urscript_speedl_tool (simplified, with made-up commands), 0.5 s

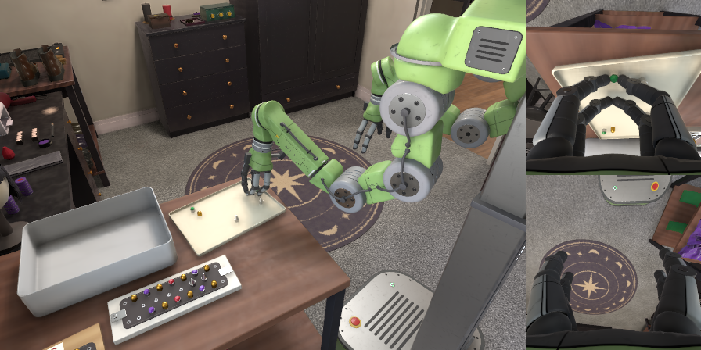R 371 644 1070, 0 100 0, -76 0 -65, 126, tips 18 -74 147, 18 74 147, -18 74 147, -18 -74 147. L -59 679 846, -23 97 -12, 45 0 -89, 9, tips 18 13 146, 18 -12 146, -18 -8 144, -18 7 144. Base. Camera 705, -2 59 81, 100 4 0

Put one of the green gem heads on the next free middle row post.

right: speedl(in_tool([0.000, 0.000, 0.000, 0.00, 0.00, 0.00]), a=5)
right: rq_move(0)
right: set_thumb([0.000, 0.000, 0.000])
right: set_index([0.000, 0.000, 0.000])
right: set_middle([0.000, 0.000, 0.000])
right: set_ring([0.000, 0.000, 0.000])
left: speedl(in_tool([-0.021, 0.008, -0.038, 0.00, 0.00, 0.00]), a=5)
left: rq_move(255)
left: set_thumb([0.000, -0.002, -0.002])
left: set_index([0.000, 0.002, -0.001])
left: set_middle([0.000, 0.000, 0.000])
left: set_ring([0.000, 0.000, 0.000])
set_base([0.000, 0.000, 0.000])
